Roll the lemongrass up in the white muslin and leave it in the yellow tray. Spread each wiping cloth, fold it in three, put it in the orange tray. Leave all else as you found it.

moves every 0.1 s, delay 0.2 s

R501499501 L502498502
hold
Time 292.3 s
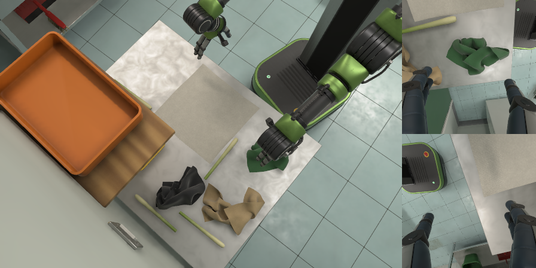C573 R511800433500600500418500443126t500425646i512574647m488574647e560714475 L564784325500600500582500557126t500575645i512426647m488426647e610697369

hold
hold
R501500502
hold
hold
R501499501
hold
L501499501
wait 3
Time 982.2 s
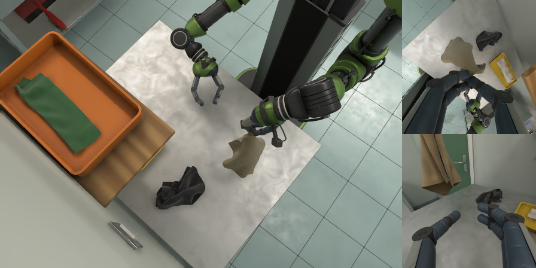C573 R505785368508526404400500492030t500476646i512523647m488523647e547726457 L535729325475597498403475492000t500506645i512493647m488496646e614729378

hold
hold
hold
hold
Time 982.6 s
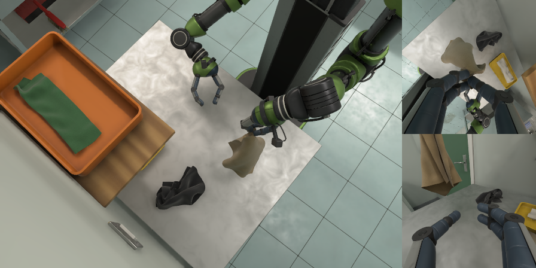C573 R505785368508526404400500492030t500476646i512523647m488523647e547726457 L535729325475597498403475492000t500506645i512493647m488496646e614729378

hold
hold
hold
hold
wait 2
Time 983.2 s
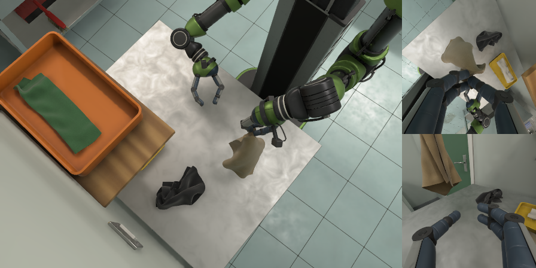C573 R505785368508526404400500492030t500476646i512523647m488523647e547726457 L535729325475597498403475492000t500506645i512493647m488496646e614729378

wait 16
R502499495500499500500t500502499i500498499m500498499
R504498489500498500500t500507498i500494498m500494498
R507497480499497500500t500504500i500496500m500497500
R510497473498496500500t500506498i500495499m500494499
R512497469498495500500t500499501i500500501m500500501
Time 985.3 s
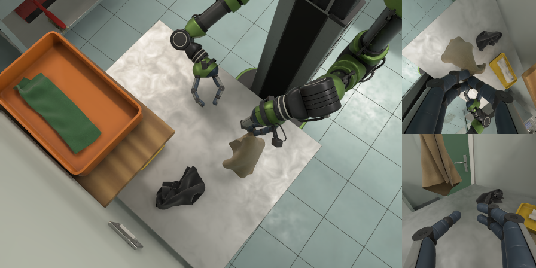C573 R506785366509526404400500490023t500480645i512520646m488519646e545727458 L535729325475597498403475492000t500506645i512493647m488496646e614729378

R512496468498494500500
R512495468498494499500
R512495467498494499500m500501500
R512496467498495499500
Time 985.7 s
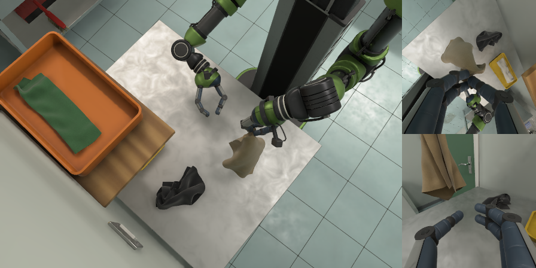C573 R509784355515524404401500484022t500480645i512519647m488518647e538728456 L535729325476597498403475492000t500506645i512493646m488496646e614729378

R512496468498495500500
R510497474499496500500
R507497482499497500500
R505498491
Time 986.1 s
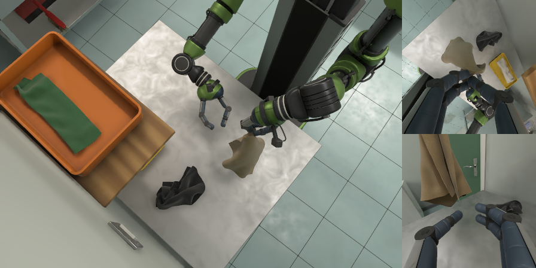C573 R513783344521521405402500478022t500480645i512519647m488519647e531729452 L535729325476597498403475492000t500506645i512493646m488496646e614729378

hold
hold
L501499501
hold
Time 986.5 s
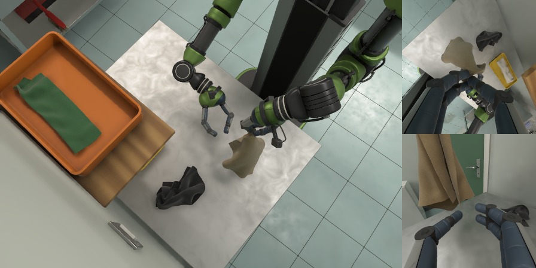C573 R515782340523521405403500477023t500480645i512519647m488519647e530729450 L535729325476597498403475492000t500506645i512493646m488496646e614729378

hold
hold
hold
R502499498
R503499494
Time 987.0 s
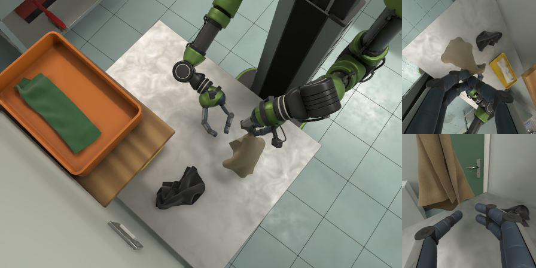C573 R515782340523521405403500477023t500480645i512519647m488519647e530729450 L535729325476597498403475492000t500506645i512493646m488496646e614729378

R505498490
R506498486
R507498485
R508498484
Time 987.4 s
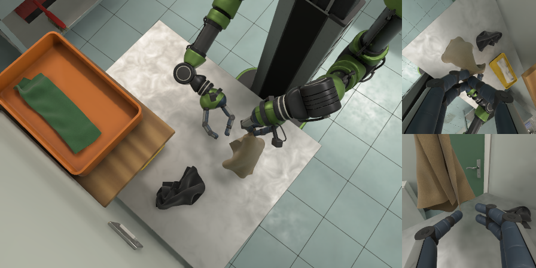C573 R516782337523521405403500477023t500480645i512519647m488519647e529730449 L535729325476597498403475492000t500506645i512493646m488496646e614729378

R508498485
R508499486
R507499488
R506499490
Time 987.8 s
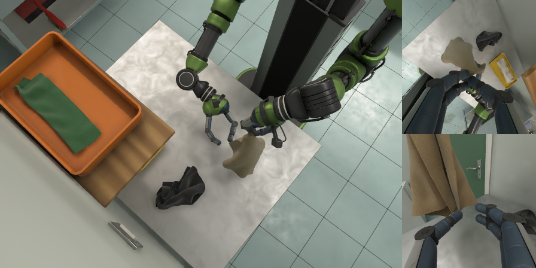C573 R519781331523521405403500477023t500480645i512519647m488519647e527730446 L535729325476597498403475492000t500506645i512493646m488496646e614729378

R505499492
R504499495
hold
hold
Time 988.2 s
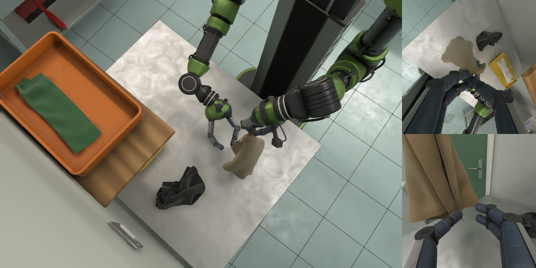C573 R520781328523521405403500477023t500480645i512519647m488519647e526730444 L535729325476597498403475492000t500506645i512493646m488496646e614729378

hold
hold
hold
hold
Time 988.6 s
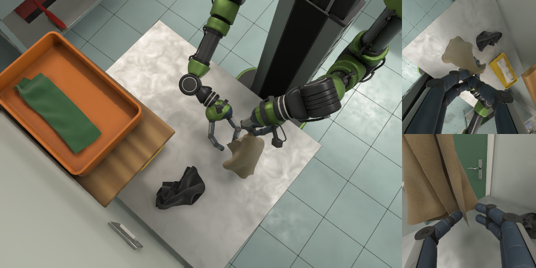C573 R520781327523521405403500477023t500480645i512519647m488519647e526730444 L535729325475597498403475492000t500506645i512493646m488496646e614729378

hold
hold
R501500501t500505500i500495500m500495500
R502500501
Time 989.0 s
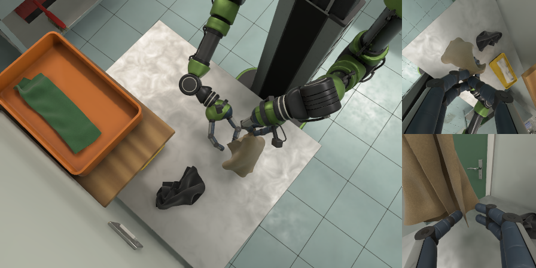C573 R520781327523521405403500477023t500480645i512519647m488519647e526730444 L535729325476597498403475492000t500506645i512493646m488496646e614729378

R503500501t500505500i500495500m500495500
R504499501t500505500i500495500m500495500
R504499502t500505500i500495500m500495500
Rt500505500i500495500m500495500
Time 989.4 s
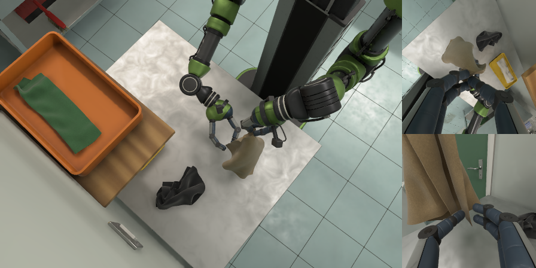C573 R521781327523521405403500477011t500486645i512514647m488513647e526730444 L535729325476597498403475492000t500506645i512493646m488496646e614729378

R503500502t500505500i500494500m500494500
R503500501t500505500i500494500m500494500
Rt500505500i500494500m500494500
Rt500505500i500494500m500494500
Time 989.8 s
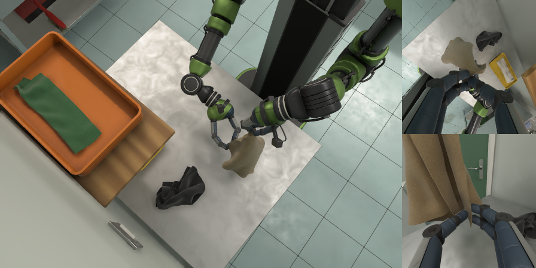C573 R522781328523521405403500477000t500492646i512507647m488507647e526730445 L535729325475597498403475492000t500506645i512493646m488496646e614729378

R501499501t500506499i500494499m500494499
Rt500507497i500494497m500494497
Rt500517491i500486493m500486493
Rt500525485i500479489m500479489
Rt500527484i500478488m500478488
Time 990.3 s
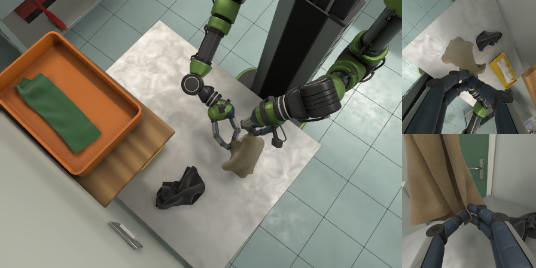C573 R522781328523521405403500477000t500494646i512505647m488504647e526730445 L535729325476597498403475492000t500506645i512493646m488496646e614729378

Rt500526484
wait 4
R500499501
R498499503501499502500 L501500500497503500500
R495499504502499504500 L501501499494506500500
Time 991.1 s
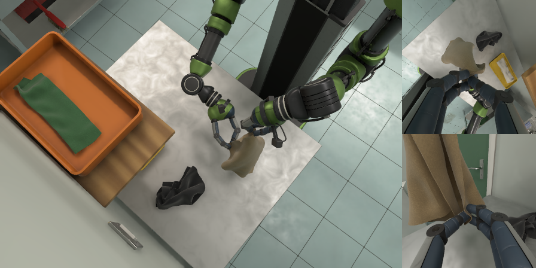C573 R522781328523521405403500477000t500495645i512504647m488503647e526730445 L535729325476597498403475492000t500506645i512493646m488496646e614729378

R492499506504500506500 L500503499491511499500
R489498507505500508500 L500504498489514498500
R487497508505500510500 L499505498488516498500
R486497508506500511500 L499506497488516497500
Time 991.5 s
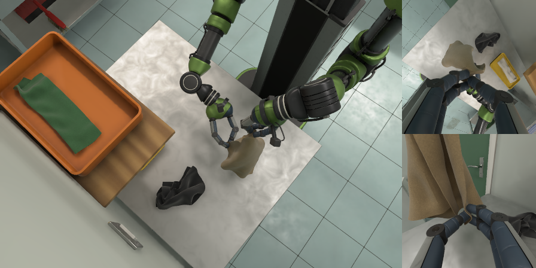C573 R520781329522526406403495476000t500495645i512504647m488503647e527730447 L535730324476597492403476505000t500506645i512493646m488496646e615729378

R486497508506500510500 L499506497488516497500
R487496508506500510500 L499506497487516497500
R487496508506500510500 L499506497487516497500
R487496508506500511500 L499506498487516496500
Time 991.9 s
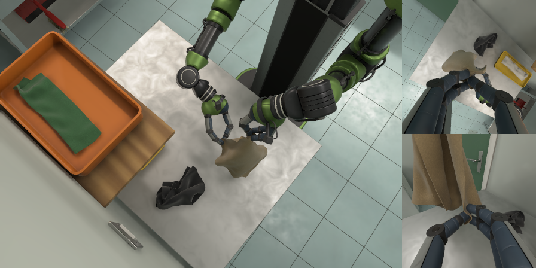C573 R515780332519535408404485475000t500495645i512503647m488503647e529730449 L534732322477596482405482527000t500506645i512493647m488496646e615729378

R487495508506500511500 L499506498487516496500
R487495508506500510500 L499507498488516495500
R488495508506500510500 L499508497488516495500
R488495507505500510500 L499508497488516495500
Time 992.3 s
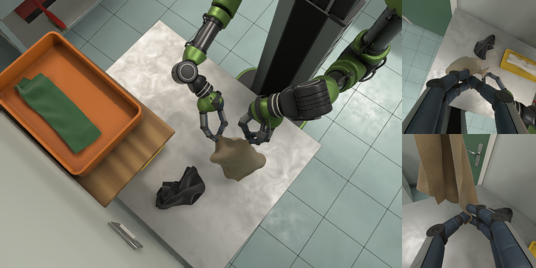C573 R510779335514544411407475473000t500495645i512503647m488503647e530729451 L534734321477593472412492546000t500506645i512493647m488496646e616729378

R488495507505500510500 L498507497487516495500
R488495507506500510500 L498507498488516495500
R489494508506500511500 L498508498488515495500
R489494507506500511500 L498508498488515494500
